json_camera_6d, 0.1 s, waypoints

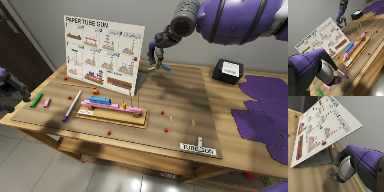R 51 -145 510, 1 66 75, -47 -66 59, 27, tips 15 25 125, 23 67 125, 6 68 125, -10 40 66. L -334 19 296, -1 66 75, -50 65 -57, 11, tips 15 -28 125, 15 -66 126, 7 -43 74, -10 -40 66. Base. Head -15 49. Camera 429, 0 -66 -75
{"right": {"position": [0.051, -0.145, 0.510], "rotation": [-0.880, 0.359, -0.309, -0.474, -0.656, 0.587], "gripper": 0.027, "thumb": [0.015, 0.025, 0.125], "index": [0.023, 0.067, 0.125], "middle": [0.006, 0.068, 0.125], "ring": [-0.010, 0.040, 0.066]}, "left": {"position": [-0.334, 0.019, 0.296], "rotation": [0.867, 0.378, -0.324, -0.498, 0.651, -0.572], "gripper": 0.011, "thumb": [0.015, -0.028, 0.125], "index": [0.015, -0.066, 0.126], "middle": [0.007, -0.043, 0.074], "ring": [-0.010, -0.040, 0.066]}, "base": [0.000, 0.000, 0.000], "head": [-0.263, 0.855]}

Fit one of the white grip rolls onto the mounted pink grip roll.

{"right": {"position": [0.076, -0.182, 0.584], "rotation": [-0.900, 0.331, -0.285, -0.437, -0.673, 0.597], "gripper": 0.028, "thumb": [0.015, 0.026, 0.125], "index": [0.023, 0.067, 0.125], "middle": [0.006, 0.068, 0.125], "ring": [-0.010, 0.040, 0.066]}, "left": {"position": [-0.334, 0.019, 0.296], "rotation": [0.860, 0.386, -0.332, -0.509, 0.650, -0.564], "gripper": 0.012, "thumb": [0.015, -0.027, 0.125], "index": [0.015, -0.066, 0.126], "middle": [0.007, -0.043, 0.074], "ring": [-0.010, -0.040, 0.066]}, "base": [0.000, 0.000, 0.000], "head": [-0.246, 0.843]}
